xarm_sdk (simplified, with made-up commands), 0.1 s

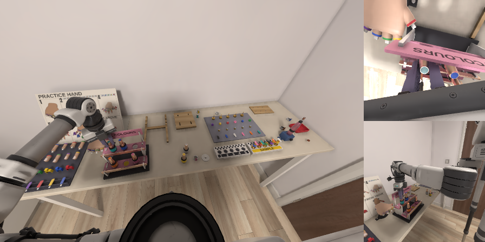R 642 270 141, 0 0 -100, 47 -88 0, 17. Base. Head -10 45. Camera 250 -14 628, 70 -12 -71, -17 -98 0
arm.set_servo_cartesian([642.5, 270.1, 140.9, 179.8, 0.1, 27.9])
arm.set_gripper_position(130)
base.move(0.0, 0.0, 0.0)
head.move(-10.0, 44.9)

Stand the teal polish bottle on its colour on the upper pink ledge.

arm.set_servo_cartesian([642.4, 270.2, 139.9, 179.7, 0.1, 27.9])
arm.set_gripper_position(245)
base.move(0.0, -0.2, 0.0)
